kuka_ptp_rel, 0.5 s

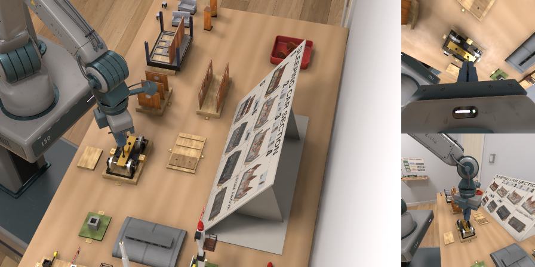R joints 22 8 15 118 -2 54 116, 452 -56 111, 1 0 -100, 85 -52 0, 2. Torso joints 383. Camera 1103 -671 1190, -36 52 -77, 83 55 -1

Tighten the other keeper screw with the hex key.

PTP_REL {A1 4.13, A2 0.16, A3 4.35, A4 0.02, A5 -0.42, A6 -0.02, A7 -63.85}
GRIP(0.0)
